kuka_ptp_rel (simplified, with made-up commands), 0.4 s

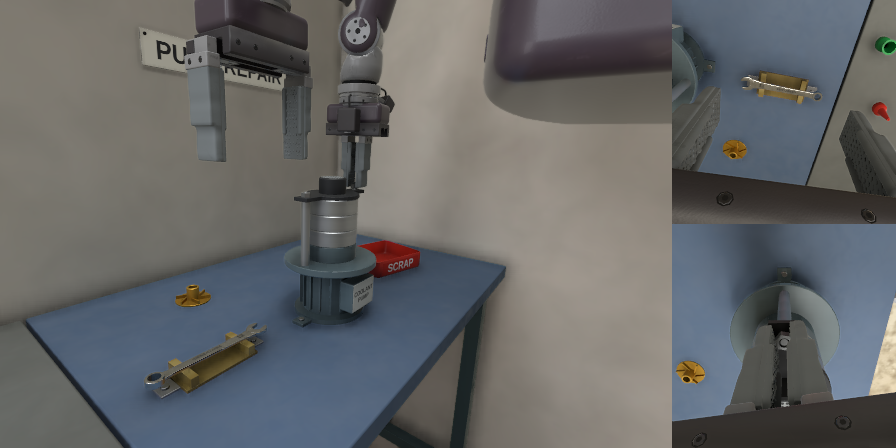R joints -23 28 34 100 -1 18 -76, 385 -53 216, 0 0 -100, -99 -16 0, 12. L joints 6 19 20 130 0 11 -6, 323 214 269, -1 0 -100, 0 100 0, 94. Torso joints 858. Base. Camera 56 447 276, 58 -79 -23, -80 -60 3

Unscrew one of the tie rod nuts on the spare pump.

R: PTP_REL {A1 0.07, A2 0.27, A3 -0.34, A4 -0.17, A5 0.48, A6 0.68, A7 -51.28}
R: GRIP(8.7)
L: PTP_REL {A1 0.01, A2 -0.05, A3 0.02, A4 0.07, A5 0.01, A6 -0.04, A7 -0.03}
